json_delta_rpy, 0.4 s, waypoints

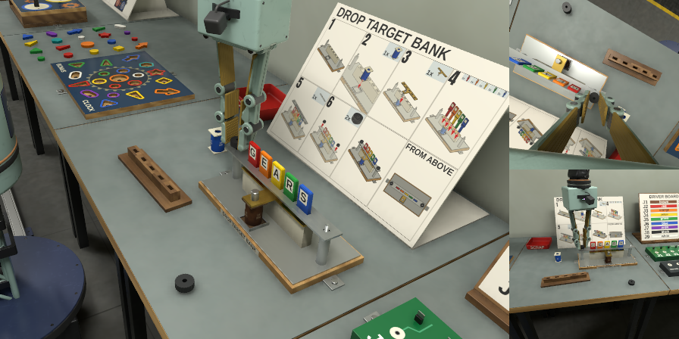R 452 -580 107, 0 0 -100, -35 94 0, 24. Base. Camera 81 -1218 506, 45 71 -54, 86 -51 6

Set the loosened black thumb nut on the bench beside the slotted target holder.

{"arm": {"position": {"x": 0.7, "y": -0.8, "z": -0.9}, "rotation": {"roll": 0.0, "pitch": 0.0, "yaw": 39.5}, "grip": 0.00}, "base": {"forward": 0.1, "left": -0.2, "turn_left": 0.0}}
